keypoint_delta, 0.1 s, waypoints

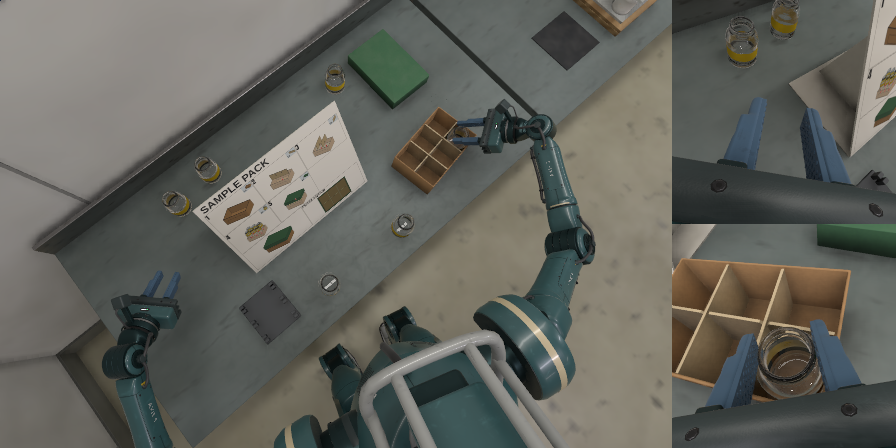R 352 1024 490, -77 59 24, 30 0 95, 43. L -387 914 73, 7 58 81, 100 -1 -8, 30. Base. Camera 1121, 0 98 21, 100 0 0

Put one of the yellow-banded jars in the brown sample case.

R500499500503501509497501492 L499500500501500499501500499 B500500500
